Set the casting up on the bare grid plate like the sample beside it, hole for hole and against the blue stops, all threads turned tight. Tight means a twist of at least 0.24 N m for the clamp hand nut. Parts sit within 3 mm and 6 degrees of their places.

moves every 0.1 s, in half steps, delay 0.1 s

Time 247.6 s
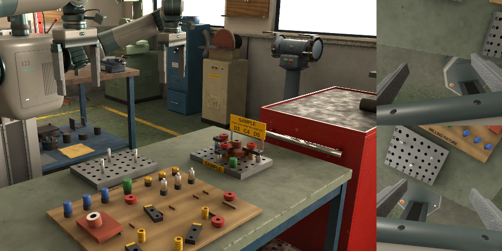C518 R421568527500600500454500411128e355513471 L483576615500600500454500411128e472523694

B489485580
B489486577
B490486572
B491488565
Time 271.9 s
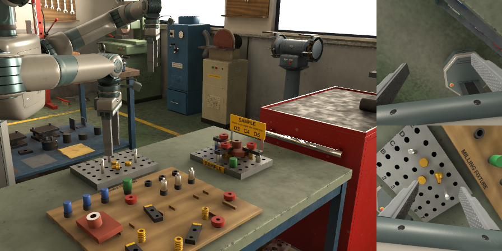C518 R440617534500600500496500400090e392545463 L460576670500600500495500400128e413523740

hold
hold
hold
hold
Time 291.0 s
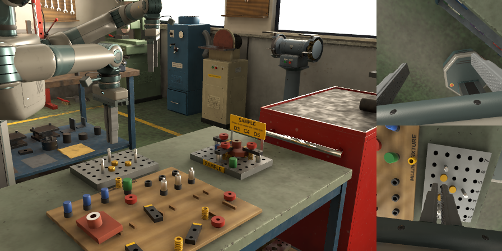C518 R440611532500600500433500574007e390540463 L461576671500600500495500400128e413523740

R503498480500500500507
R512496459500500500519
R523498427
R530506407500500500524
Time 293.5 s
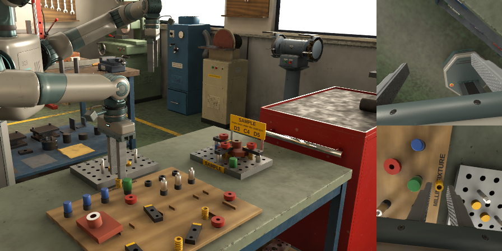C518 R447631510500600500433500574031e382551457 L461576670500600500495500400128e413523740

R498518502
hold
hold
R498498500500500500478
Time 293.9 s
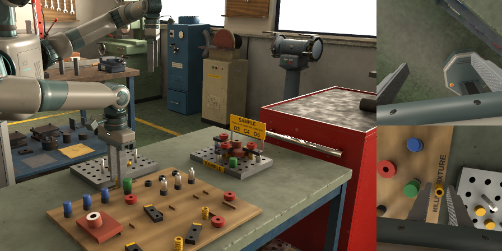C518 R447636510500600500433500574031e382554457 L461576670500600500495500400128e413523740

hold
hold
hold
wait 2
R500482500
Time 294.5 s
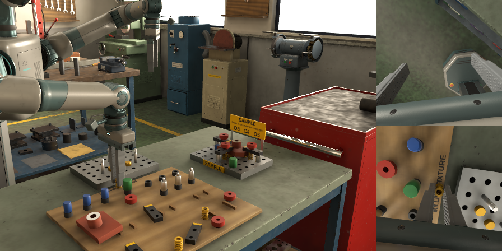C518 R447636510500600500433500574016e382554457 L461576670500600500495500400128e413523740

R500464502
R500432502e500472502
R494410506e500462504
R487396527
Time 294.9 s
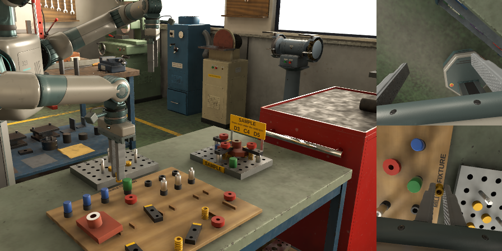C518 R447629510500600500433500574016e381552456 L461576670500600500495500400128e413523740

R478400555
R468422587
R459448608
R455474622e560468542
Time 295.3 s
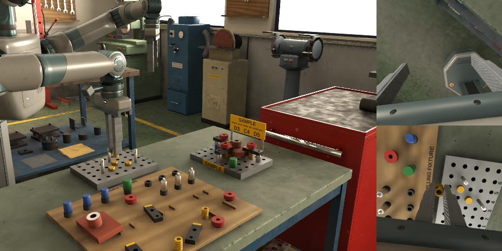C518 R443613520500600500433500574016e383544458 L461576670500600500495500400128e413523740

R451492626e566472547
R453506624e572476555
R455514616e572486557
R466528586e558498546
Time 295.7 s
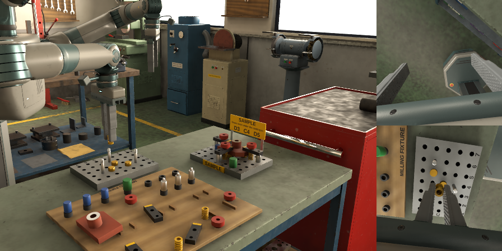C518 R436612542500600499433501574016e394539466 L461576670500600500495500400128e413523740

R478536551
R491534520
R496522506
R498510500
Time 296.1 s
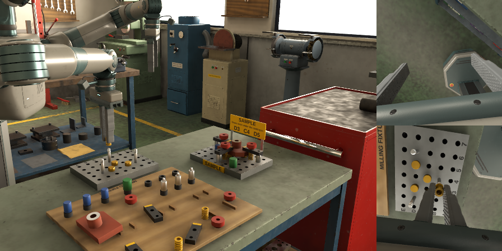C518 R432617551500600500433500574016e402540472 L461576670500600500495500400128e413523740

hold
hold
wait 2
R498502500
R498504500500498500500
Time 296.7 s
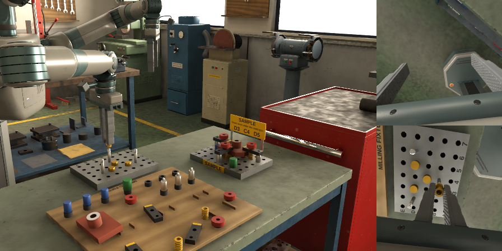C518 R432618551500600500433500574016e402540472 L461576670500600500495500400128e413523740

R498510500
R498514500
R498518500
R498518500
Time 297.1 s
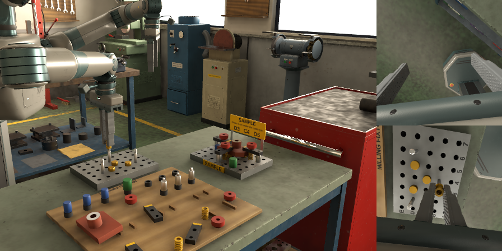C518 R432620551500600500432500573016e402542472 L461576670500600500495500400128e413523740

R498518500
R498516500
R498512500
hold
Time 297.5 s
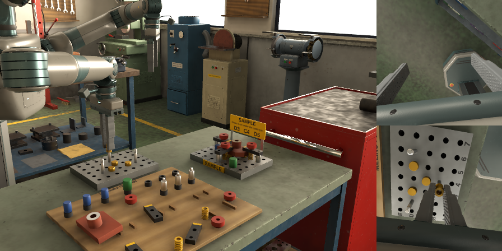C518 R432624551500600500432500573016e403544472 L461576670500600500495500400128e413523740

R498500500
hold
hold
R498512500
R498526500
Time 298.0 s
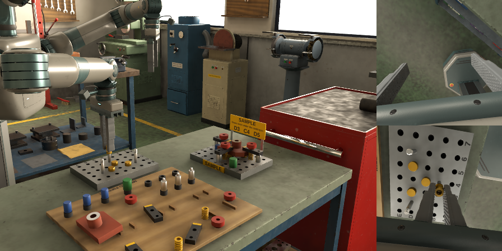C518 R432624551500600500432500573016e403544472 L461576670500600500495500400128e413523740

R498538500
R498538500
R498532500
R498522500500500498510
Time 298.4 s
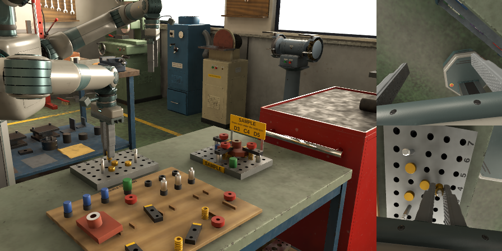C518 R432631551499600500432500573016e404547472 L461576670500600500495500400128e413523740

R498510500500500498507
hold
hold
R498496500
R498480500
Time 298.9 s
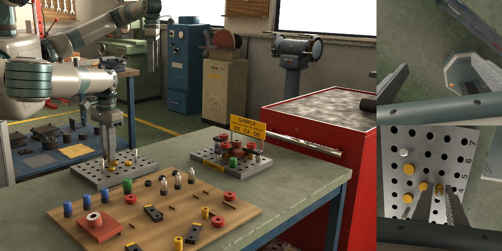C518 R432633551500600500432500573023e404549472 L461576670500600500495500400128e413523740

R498456498e494474498
R499426486e482458493
R503408468500500500504e465450481
R507418434
